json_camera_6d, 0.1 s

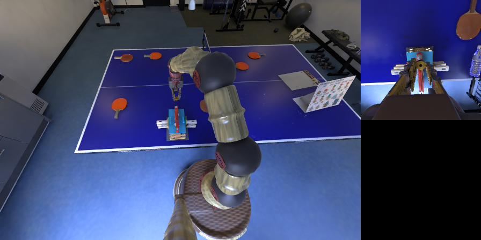R -28 -176 920, 0 49 87, 100 -4 2, 25. Base. Head -3 60. Camera 1038, 0 -49 -87
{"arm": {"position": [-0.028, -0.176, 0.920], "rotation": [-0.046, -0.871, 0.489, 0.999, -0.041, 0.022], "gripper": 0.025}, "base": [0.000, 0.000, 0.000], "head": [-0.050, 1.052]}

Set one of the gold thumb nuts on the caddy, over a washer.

{"arm": {"position": [-0.033, -0.156, 0.947], "rotation": [-0.046, -0.871, 0.489, 0.999, -0.040, 0.023], "gripper": 0.000}, "base": [0.000, 0.000, 0.000], "head": [-0.050, 1.052]}
